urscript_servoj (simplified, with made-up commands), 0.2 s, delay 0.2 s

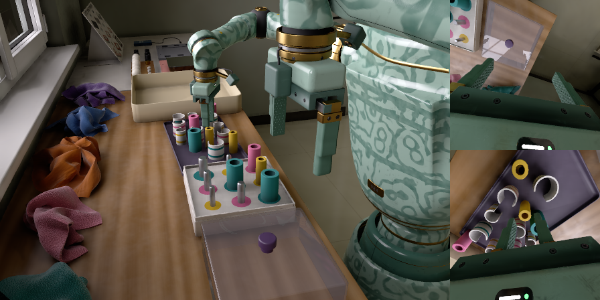R joints 123 73 -108 114 -119 104 -137, 474 -368 96, -1 0 -100, 58 81 -1, 34. L joints 141 41 -99 91 163 -130 98, 528 228 309, 0 0 -100, 0 100 0, 110. Torso joints 182. Base. Camera 774 638 552, -29 -83 -47, -94 34 -2
right: servoj([2.1474, 1.2671, -1.8933, 1.9908, -2.0796, 1.8183, -2.3835])
right: rq_move(176)
left: servoj([2.4584, 0.7220, -1.7317, 1.5863, 2.8495, -2.2682, 1.7033])
left: rq_move(0)
set_torso([0.182])
set_base([0.000, 0.000, 0.0000])

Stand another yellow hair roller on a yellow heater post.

right: servoj([2.1350, 1.2679, -1.8970, 1.9888, -2.0865, 1.8039, -2.3786])
